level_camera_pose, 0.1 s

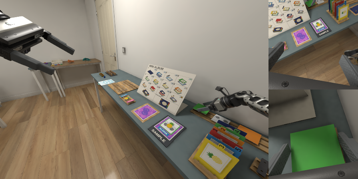R 476 396 497, -42 71 56, 80 0 61, 95. L -224 42 285, 76 61 22, 3 31 -95, 110. Base. Camera 1246, 0 46 89, 100 0 0
R619599374458571556580500561095 L444511321576561522503531405110 B500500500

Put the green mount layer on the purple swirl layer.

R616588371457571556580500561092 L444510321
